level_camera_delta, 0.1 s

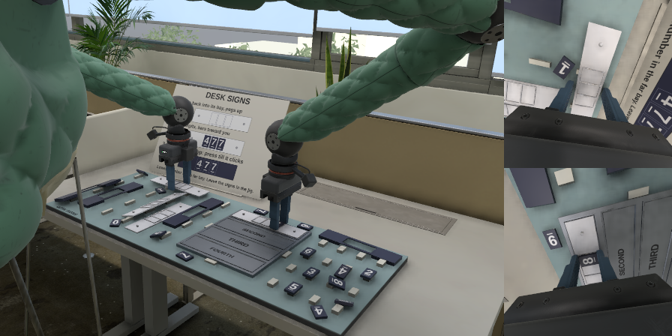R 82 520 1084, -1 100 1, -58 0 -82, 33. L -193 525 1332, 0 100 -1, 58 0 82, 53. Camera 560, 1 34 94, 100 -3 0

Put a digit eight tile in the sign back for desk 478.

R500501500500500500510 L500501500500500500486
